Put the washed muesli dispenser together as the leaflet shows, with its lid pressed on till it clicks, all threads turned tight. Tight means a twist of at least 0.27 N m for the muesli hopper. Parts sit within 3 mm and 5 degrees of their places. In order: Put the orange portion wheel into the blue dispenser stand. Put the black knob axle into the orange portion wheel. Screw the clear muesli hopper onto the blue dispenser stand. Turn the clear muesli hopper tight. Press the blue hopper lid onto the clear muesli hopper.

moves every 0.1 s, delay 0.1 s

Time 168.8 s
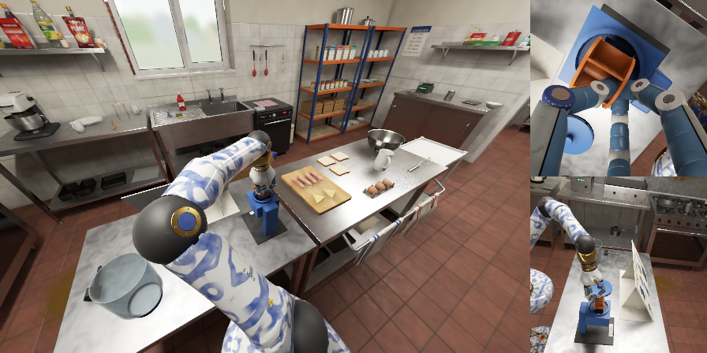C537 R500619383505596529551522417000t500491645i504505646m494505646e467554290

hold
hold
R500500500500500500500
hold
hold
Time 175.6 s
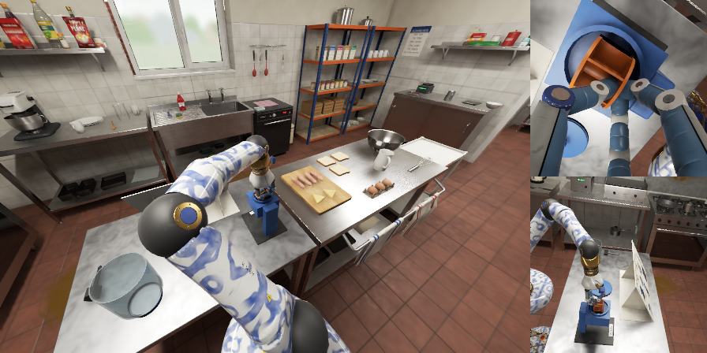C537 R500626384510597520551512415000t500491645i504505646m494505646e465557295

R500505500
R500505500
R500505500
R500505500
R500505500
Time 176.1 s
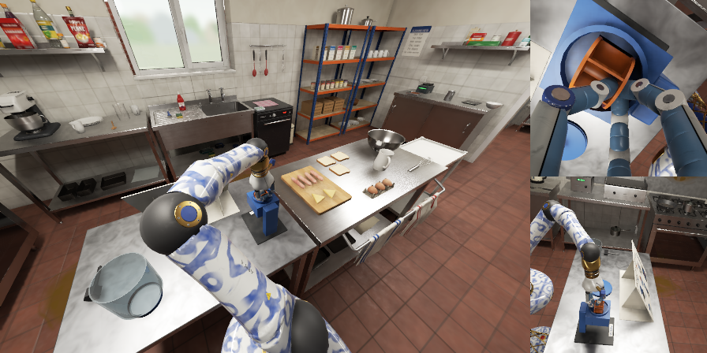C537 R499629384509597520551513415000t500491645i504505646m494505646e465558296

R501505500
R501505499
R500499500
hold
hold
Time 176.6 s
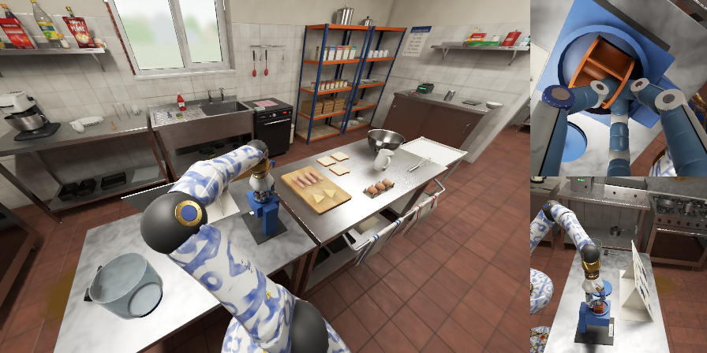C537 R500630384509598520551513415000t500491645i504505646m494505646e465558296

hold
hold
hold
R500497499
R500494499
R500491500
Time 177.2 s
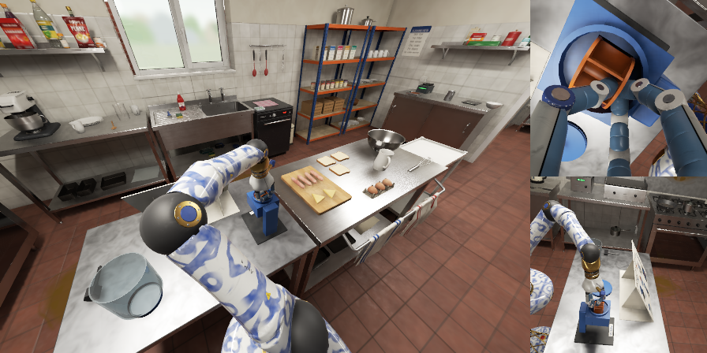C537 R500628384510597520551513415000t500491645i504505646m494505646e465558296

R500489500
R500487500
R500487500
R501487500
R501488499502500500500
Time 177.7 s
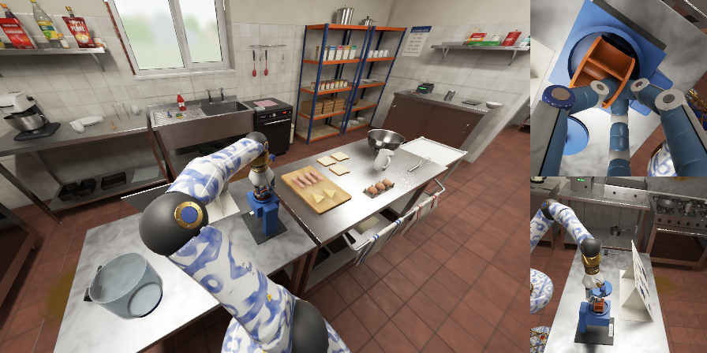C537 R500622384509597520551513415000t500491645i504505646m494505646e466556295

R501491498506500502500
R501493497509500505500
R502495497509500505500
R502497497508500504500
hold
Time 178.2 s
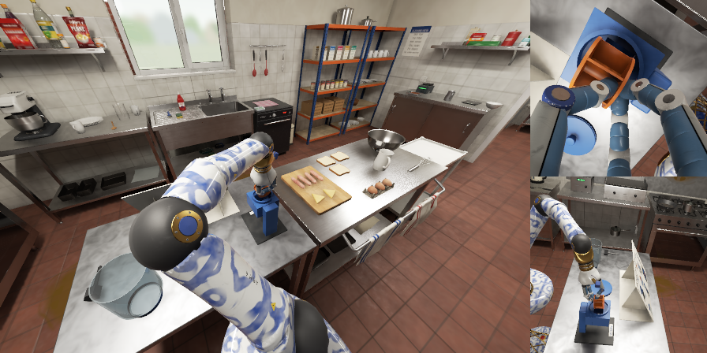C537 R500618383503594534550528418000t500491645i504505646m494505646e469552286

hold
hold
hold
R501502500500500501500
R501504500499499503500
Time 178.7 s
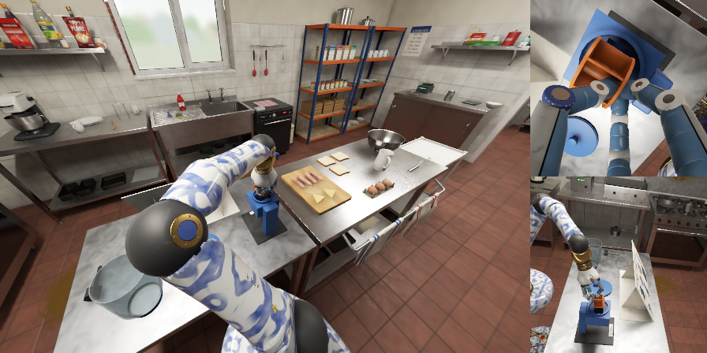C537 R500618383503594535550529418000t500491645i504505646m494505646e469552286

R502505501498499503500
R502505501498499503500
R501505501499499503500
R501505499499500502500
R501505497
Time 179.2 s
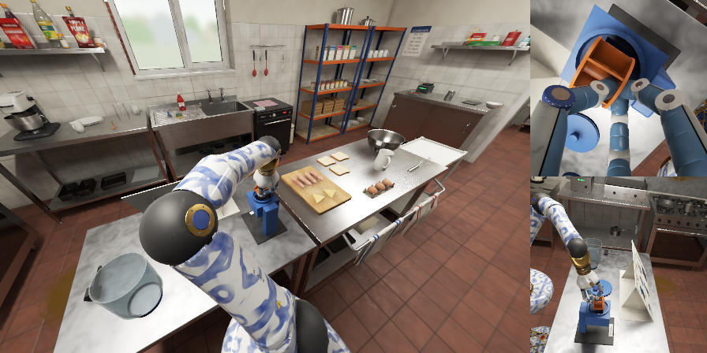C537 R501622383497595532549529418000t500491645i504505646m494505646e472550289

R502504497
R501503499
R500503501499500500500
R498503503495500498500
R498502505492500495500
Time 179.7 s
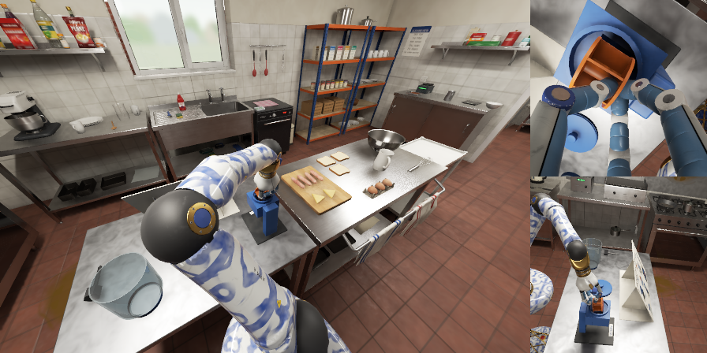C537 R501624383498596529550526417000t500491645i504505646m494505646e472551291

R497503505491500495500
R498503504492500496500
R499504503494500497500
R499505502
R500505501
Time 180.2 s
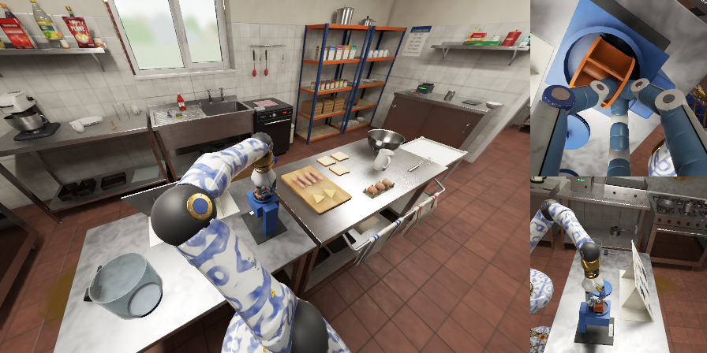C537 R500626384505598517551512415000t500491645i504505646m494505646e469555298

R501505499
R500505500
R499505500
R500505500
R501505500
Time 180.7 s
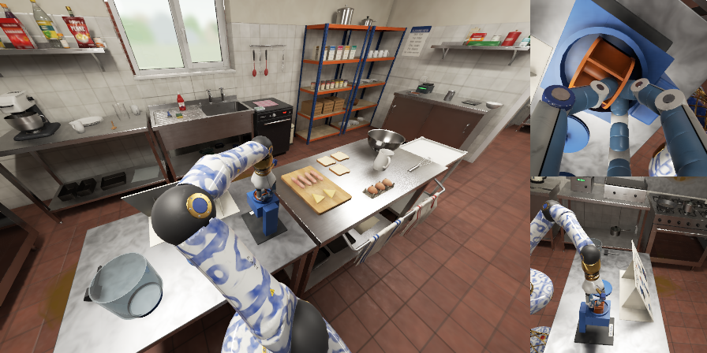C537 R500629384504598517551512415000t500491645i504505646m494505646e468556299

R501506500
R500505500
R500500500m525483477
hold
hold
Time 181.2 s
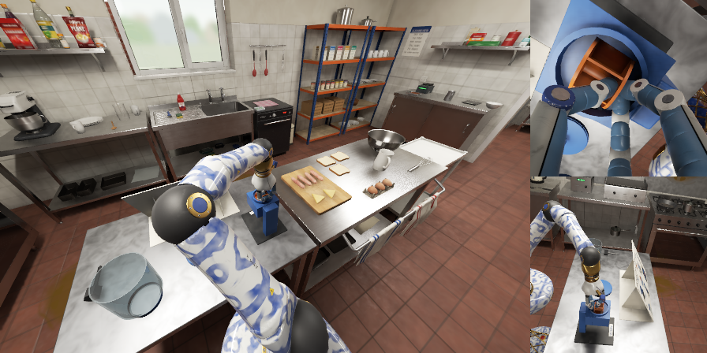C537 R500630384504599517551512415000t500491645i504504645m497504644e468556299

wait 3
Rt500520487i476484478m522485480
Rt500510495i488492492m511493492
Rt500499500i499500500m500500501
Ri501501500m499500500
Rt500499500m499501500
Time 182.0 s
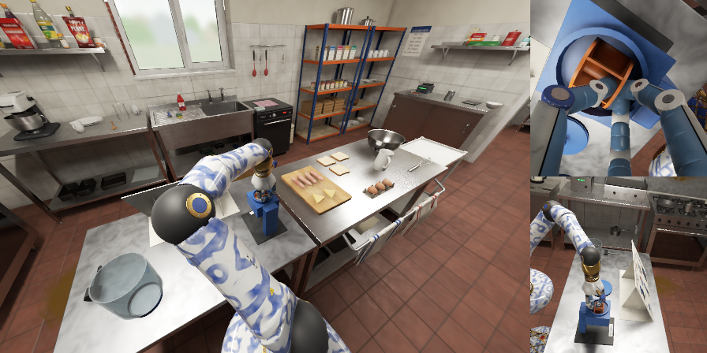C537 R500630384505598517551512415000t500489646i505505646m496505645e468556299

Rt500499499i501501499m499501499
Rt500497499i502501499m497502499
Rt500493500i507503500m491504501
Rm490504502
Rt500497501i505502500m488505503
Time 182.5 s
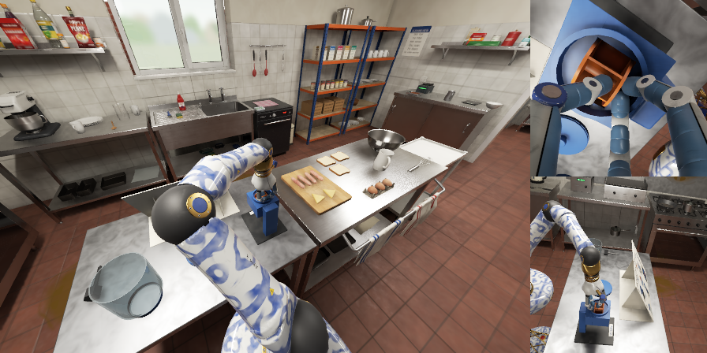C537 R500630384504598517551512415012t500482646i512508646m493506643e468556299

Rt500500501i504501501m487505504
R499497499t500501500m487506504
R499493499t500501500i504502501m487506505
R500483499503500501500i502501500m489506504
R501473498507500504500i500500499
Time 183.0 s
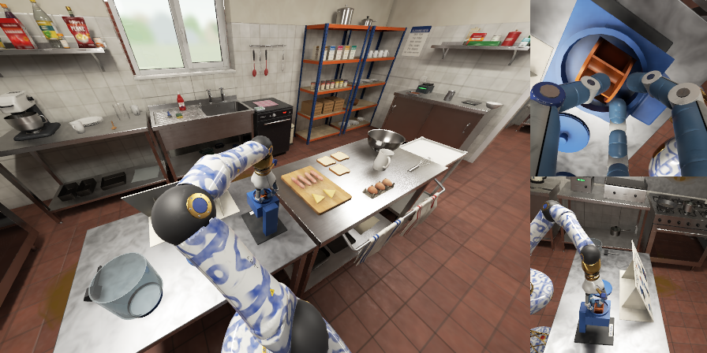C537 R500627384504598517551513415022t500482647i516509647m481509647e468556299

R501478498507500504500i499500500m501500500
R501491500m506498499
Rm507497498
Rm505498499
hold
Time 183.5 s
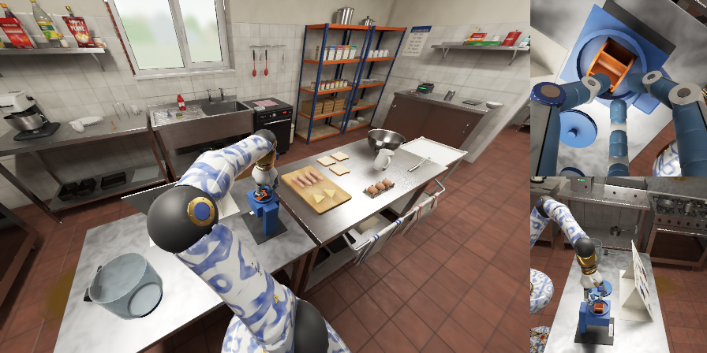C537 R500620384500597525550521416020t500482647i515509647m483509647e471552293

R500489499
R500476500
R500478499
R500490500
hold
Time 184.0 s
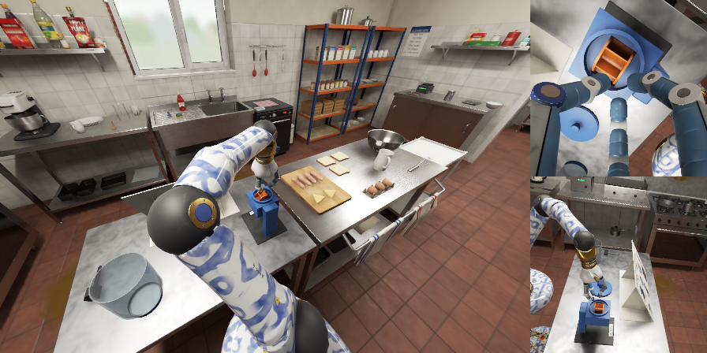C537 R500612384500597525550521416020t500482647i515509647m484509647e472551292

hold
hold
B502506500
B506518500
B510530499
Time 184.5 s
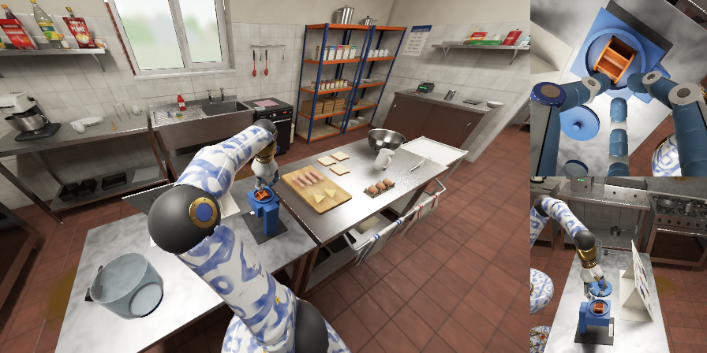C537 R500613384500597524550521416020t500482647i515509647m484509647e472551292

B511535499
B510530499
B506517499
hold
hold
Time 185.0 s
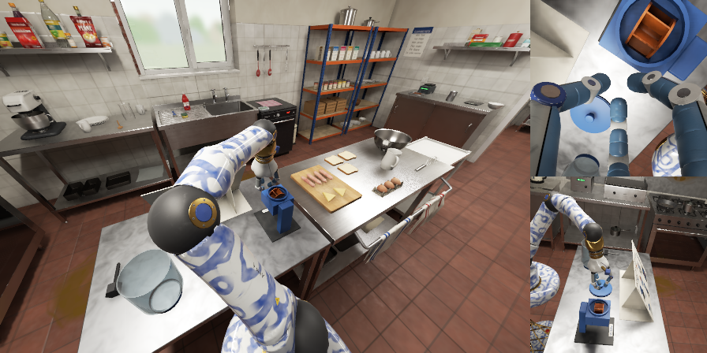C537 R500613384501597525551521416020t500482647i515509647m484509647e473551292

hold
hold
hold
hold
hold
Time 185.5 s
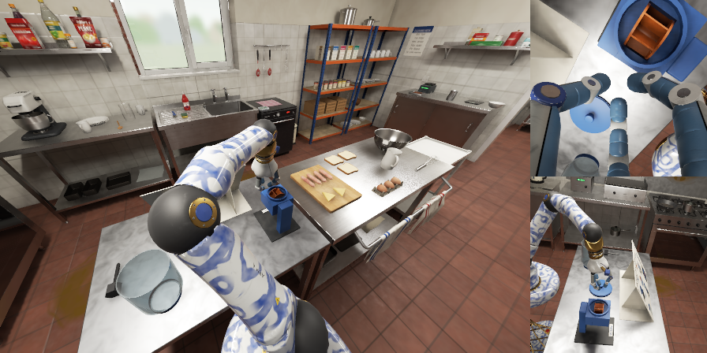C537 R500613384500597525550521416020t500482647i515509647m484509647e472551292

R492501496499495500500t500499500i501500500m499500500
R482503491497488499500t500494500i506503500m495503500
R468505485495480498500t500488500i510506500m490506500
R455508480493472497500t500484500i514508500m486508500
R448509476492468497500t500486500i513507500m487508500
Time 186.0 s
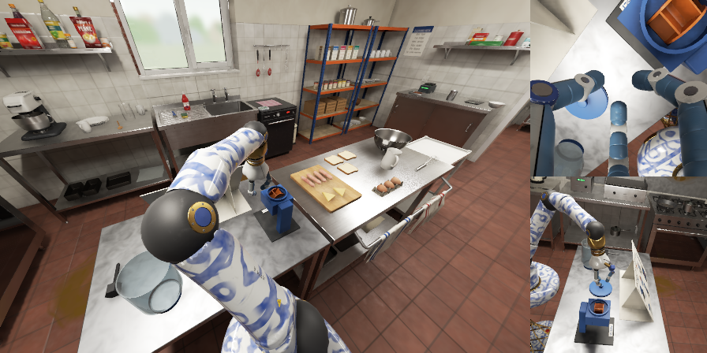C537 R489614379498598519569515429035t500474647i522513647m478513647e472550289

R444509474491465498500i509505500m491505500
R443510473490464498500
R442510473491464498500
R443510474491464499500
R442510473491464501500
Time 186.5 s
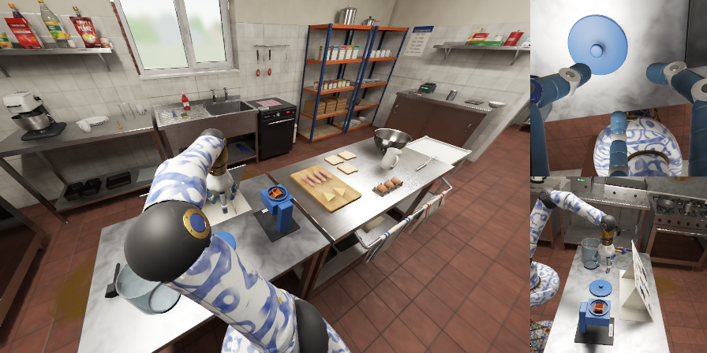C537 R455620362497600498600503494060t500462647i533519647m467519647e470551284

R443510474491465505500e495505505
R444510474491465507500e495505508
R443510473492464508500e490510510
R442511473491465508500e486515512
R443510474491465508500
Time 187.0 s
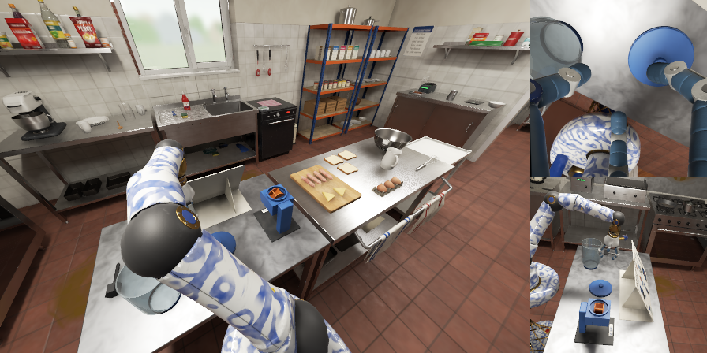C537 R427625348495598482585514551060t500462647i533519647m467519647e466554286

R443511474491465509500e475527514
R444513473491466511500e473532512
R445516472491465512500e474536513
R452523472492466515500e478533510
R458532471491468517500e481532505
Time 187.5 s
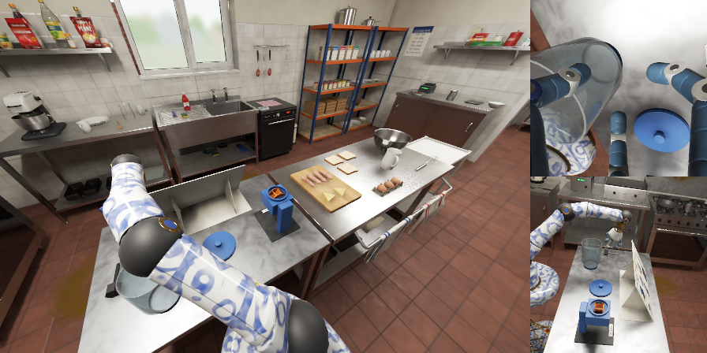C537 R397632333497593464531535588060t500462647i533519647m467519647e453570293

R463539469491469518500e481533501
R467543469492469519500e483532501
R470543470492470518500e486535504
R473539472492474517500e487537505
R479530480494481513500
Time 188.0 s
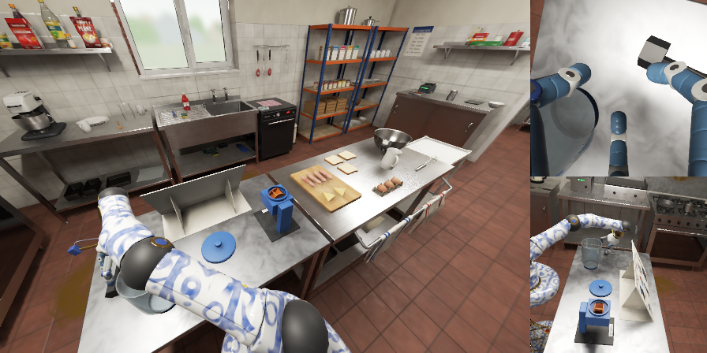C537 R376655313495584445460548578060t500462647i533519647m467519647e441593296

R487519488496487509500
R494509495498494505500
hold
hold
hold
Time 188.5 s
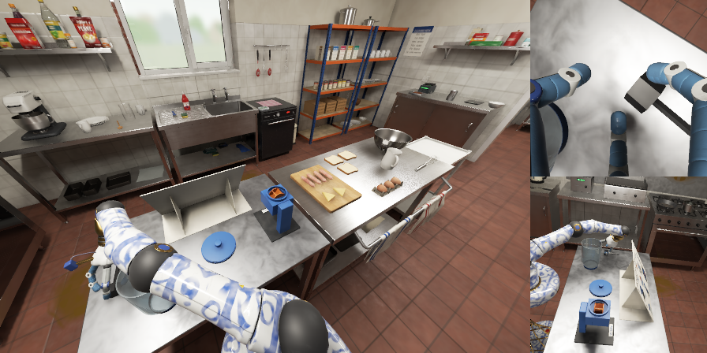C537 R373661310495581442447547571060t500462647i533519647m467519647e440599298

R500506501t500502499i497498499m503498499
R500511501t500506499i492496498m508496498
R498515500t500502500i497499500m503499500
R496516499t500499501i501501501m499501501
R496514499
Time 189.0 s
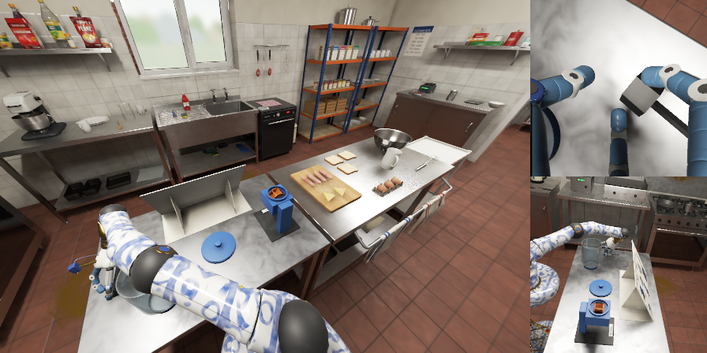C537 R372667310495581442447547571052t500465646i529517646m471517646e439603299

R497510499t500499500i502501500m498501500
R499505499
hold
hold
hold
hold
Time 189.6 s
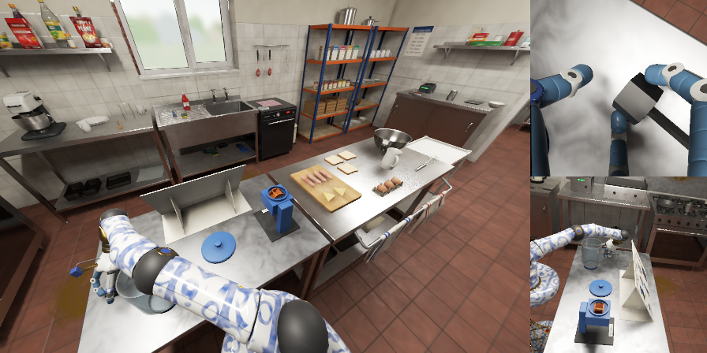C537 R371670309495581442447547571056t500464647i531518646m469518646e439605299

R500500501t500505500i495497500m505497500
R499501502t500511500i491494500m509494500
Rt500512500i490494500m510494500
R499501501t500505500i498499500m504497500
Rt500499499i496499498m504499498
R499501501t500501498i491497496m508497496
